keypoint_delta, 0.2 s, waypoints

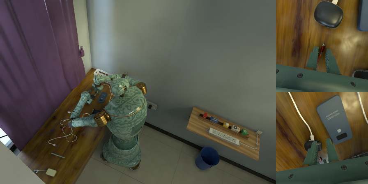R -223 1785 1295, -5 100 -7, 86 0 -51, 22. L -314 1838 1199, 0 96 28, 88 14 -45, 19. Base. Camera 2120, 10 80 60, 99 -12 0

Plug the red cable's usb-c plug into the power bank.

R500500500 L503503500496500500496499499 B500500500
